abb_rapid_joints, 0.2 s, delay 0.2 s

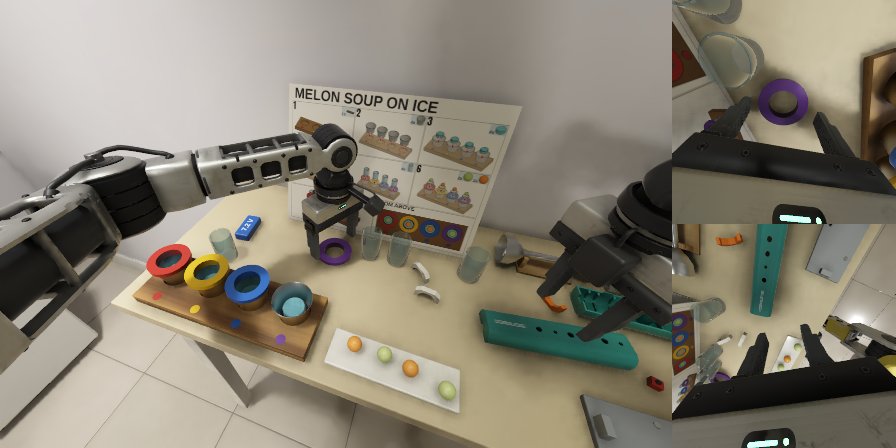R joints 99 63 -88 130 -80 95 -47, 331 -222 164, 1 0 -100, -91 -41 0, 46. L joints 77 22 -83 78 78 -90 -74, 507 87 41, 0 0 -100, -77 63 0, 88. Torso joints 382. Base. Head 10 42. Camera 123 15 442, 73 13 -67, 17 -98 0
T_ROB_R: MoveAbsJ [99.5,63.0,-87.8,129.7,-80.2,95.4,-47.3], vmax, fine, tool0;
T_ROB_R: g_MoveTo 45.7;
T_ROB_L: MoveAbsJ [77.2,21.6,-82.9,77.7,78.0,-89.9,-73.9], vmax, fine, tool0;
T_ROB_L: g_MoveTo 87.7;
Set_torso [382.1];
Set_base [0.0,0.0,0.0];
Set_head [10.1,42.0];

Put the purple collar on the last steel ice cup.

T_ROB_L: MoveAbsJ [75.8,21.5,-84.8,76.6,77.4,-86.5,-74.4], vmax, fine, tool0;
Set_base [0.0,-0.1,0.0];
